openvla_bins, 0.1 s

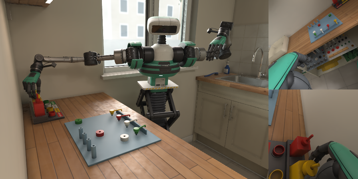R -579 33 1065, -1 97 26, -1 26 -97, 33, tips 15 22 125, 24 70 126, 6 69 125, -10 40 66, -22 39 59. L 491 -197 1131, -1 97 26, 75 -17 64, 96, tips 15 12 123, 21 -106 124, 4 -106 125, -13 -107 122, -28 -104 102. Base. Camera 438, 0 -97 -26

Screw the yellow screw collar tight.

128 128 128 128 141 131 46 128 130 127 128 128 128 128 128 128 128 128 127 128 128 127 128 128 128 128 128 128 255 128 128 128 128 128 128 128 128 128 128 128 128 128 128 128 128 128 128
